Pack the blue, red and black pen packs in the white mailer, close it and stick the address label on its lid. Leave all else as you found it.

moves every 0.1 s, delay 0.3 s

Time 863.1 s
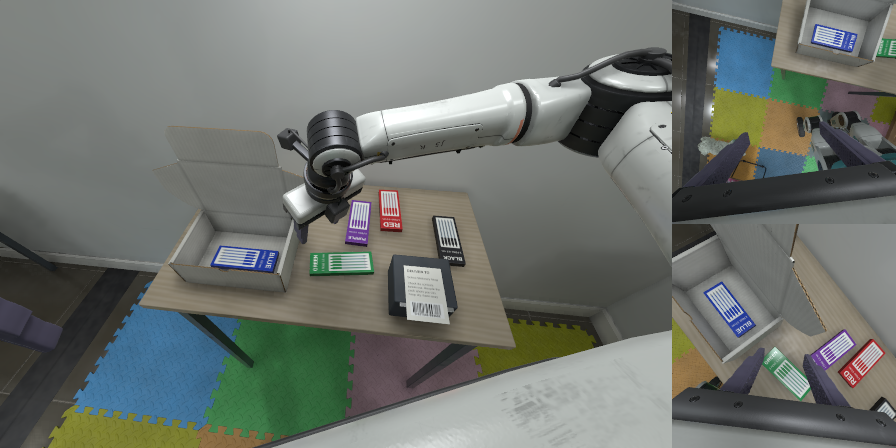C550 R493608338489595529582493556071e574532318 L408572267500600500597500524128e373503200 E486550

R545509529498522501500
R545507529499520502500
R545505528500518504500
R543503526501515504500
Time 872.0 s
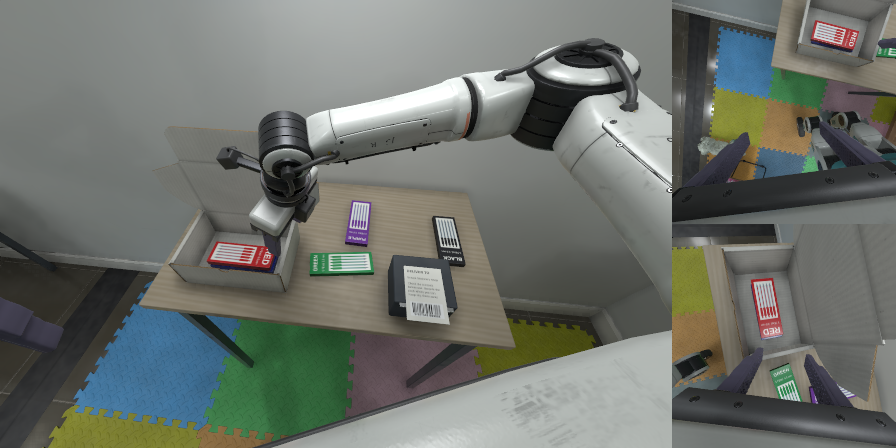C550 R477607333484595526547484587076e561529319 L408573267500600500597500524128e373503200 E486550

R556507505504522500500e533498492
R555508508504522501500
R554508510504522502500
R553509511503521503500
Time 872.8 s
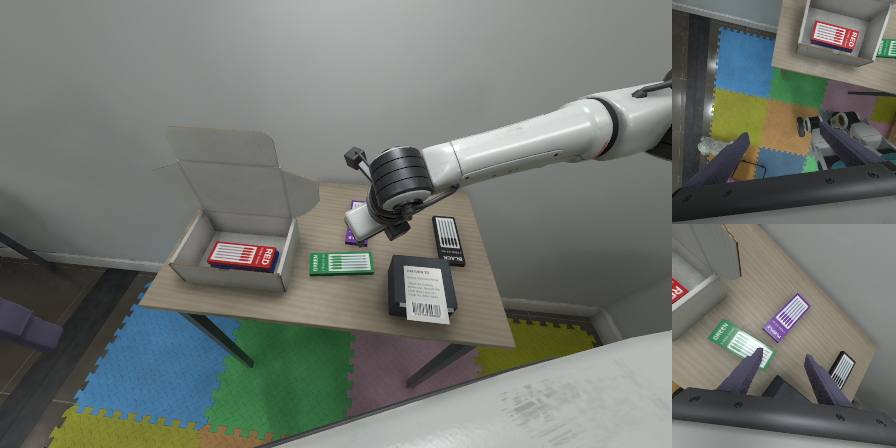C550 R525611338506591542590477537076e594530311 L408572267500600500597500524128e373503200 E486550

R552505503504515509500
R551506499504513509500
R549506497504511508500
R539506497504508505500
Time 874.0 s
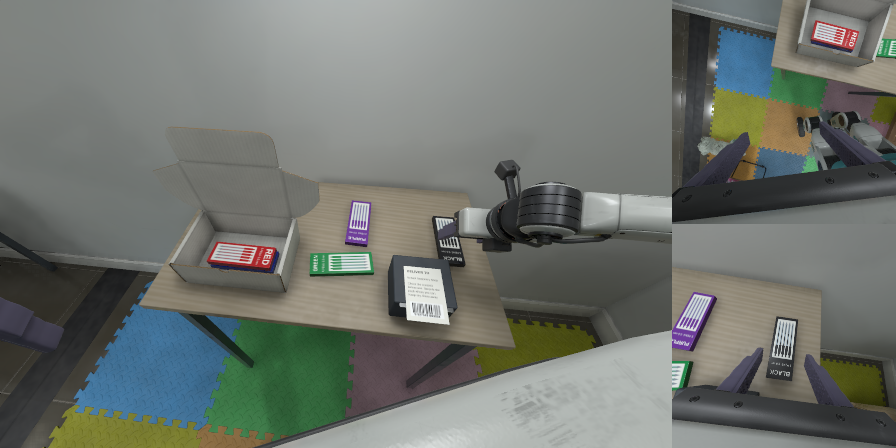C550 R572620341505586550599501489076e631537272 L408573267500600500597500524128e373503200 E486550

R500505503
R500511507
R500519511500500499500
R500525514
R500524515
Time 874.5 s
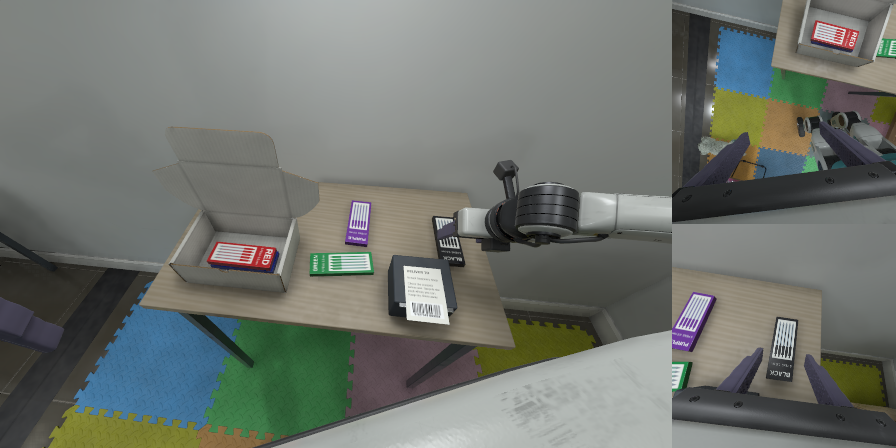C550 R572621342505586550599501489076e631537273 L408573267500600500597500524128e373503200 E486550

R501520512
R501514508e494501510
R501509505
R500503503
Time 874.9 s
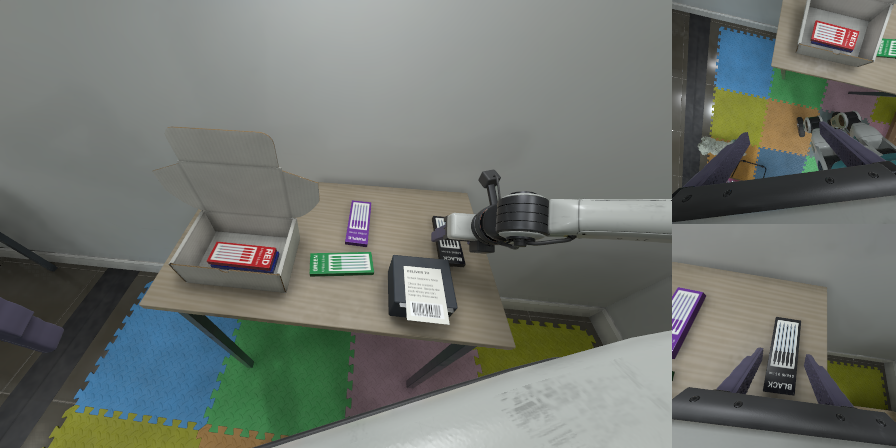C550 R572630348506586550599500489076e627539280 L408573267500600500597500524128e373503200 E486550

R500501500
hold
R500500500500500500478
hold
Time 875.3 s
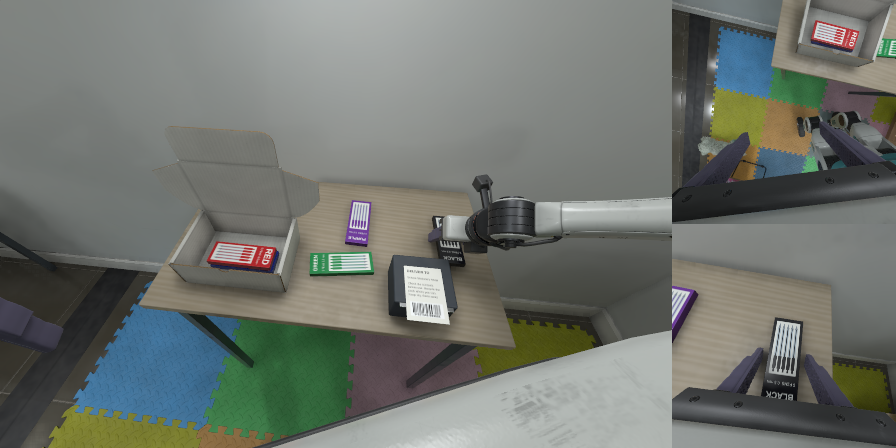C550 R573634350506586550599500489076e625539283 L408572267500600500597500524128e373503200 E486550

hold
hold
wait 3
R500500500500500500496
hold
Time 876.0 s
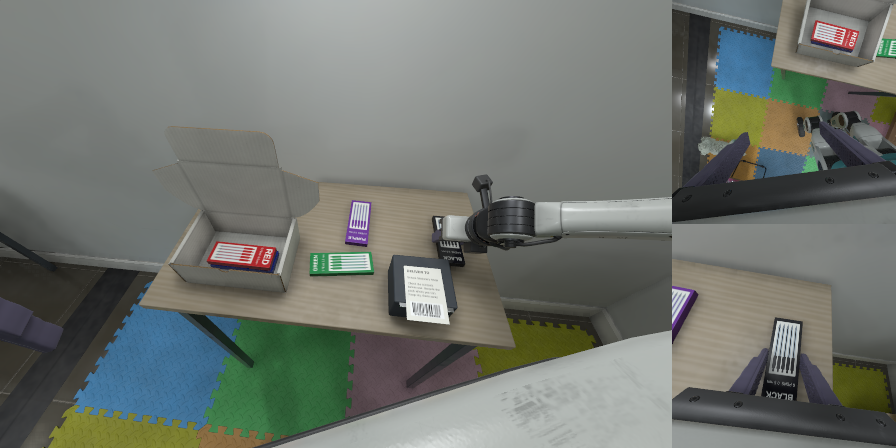C550 R573634350506586550599500489057e625539283 L408572267500600500597500524128e373503200 E486550

hold
R500493500
R499484501
R492479503499497500500
R483477505498494499500
R469474506498490499500
R458472504498487499500
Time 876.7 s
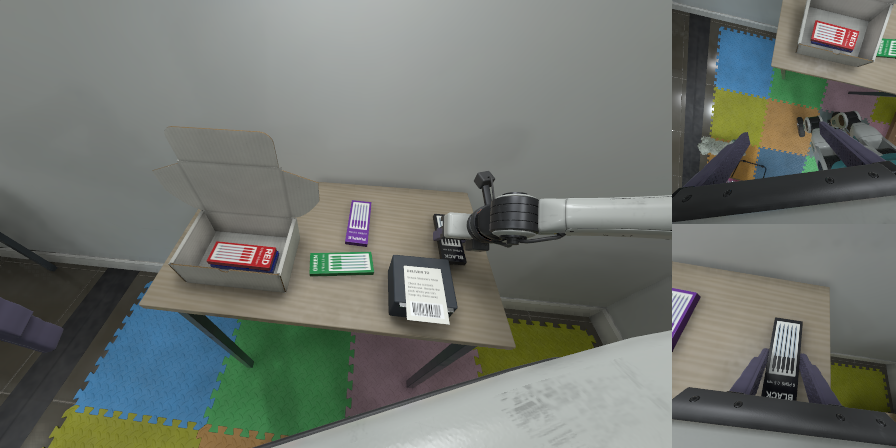C550 R573631350506586550599500489056e626538282 L408572267500600500597500524128e373503200 E486550

R453473499498485499500e484488522 Le500500501
R451475494498483499500
R450478488498482499500
R450482482497481500500
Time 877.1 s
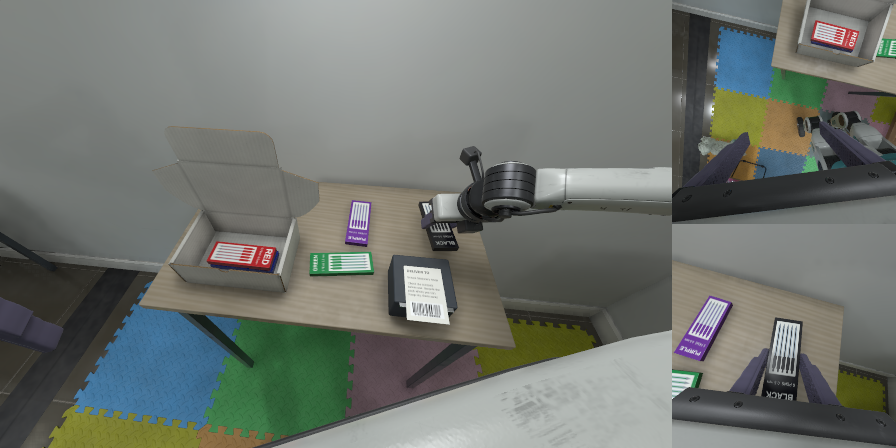C550 R560620352500588548600498504056e623536287 L408572267500600500597500524128e373503200 E486550

R451485478497480500500
R450488475498479500500e480490518
R450491474498479501500e478491518
R450493473498479502500e478495517
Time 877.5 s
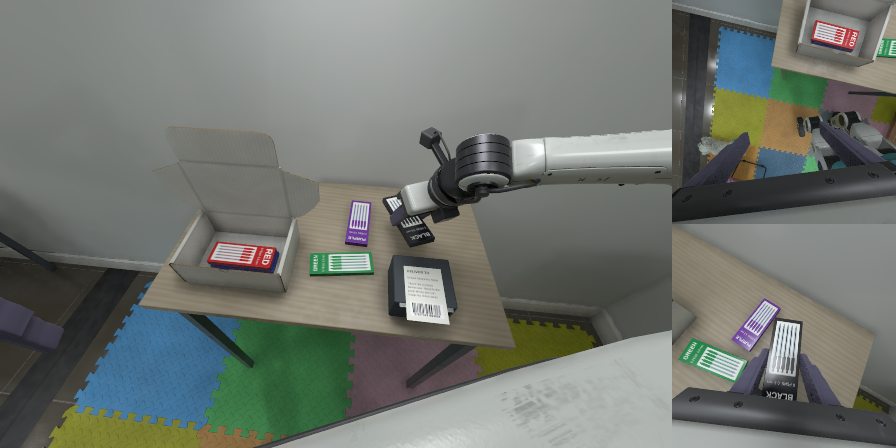C550 R538610347489590543595497530056e615532296 L408573267500600500597500524128e373503200 E486550

R449496474498478502500e474496518
R448497477499478502500e469497519
R447498481499479502500e466499519
R446500485500479503500e465500517
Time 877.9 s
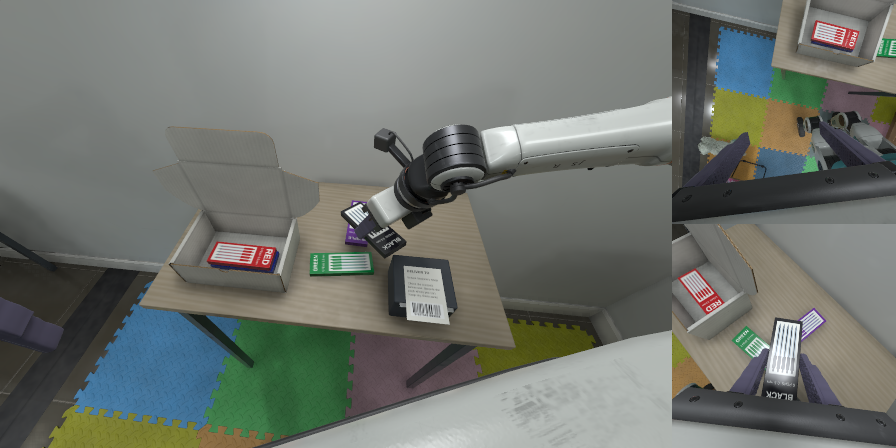C550 R516606336476591534581499559056e606528304 L408573267500600500597500524128e373503200 E486550

R445500490500480503500
R444500495501481503500
R444500501501482503500
R446501506501483503500
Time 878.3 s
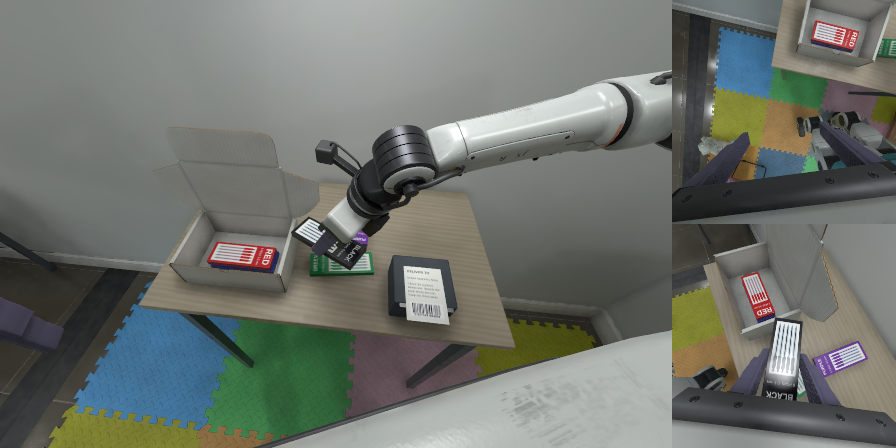C550 R493605327464590523557502582056e590527312 L408572267500600500597500524128e373503200 E486550

R447501510502484503500e457508507
R448501514503485503500e458507504
R453502517502488503500
R460503517502491502500
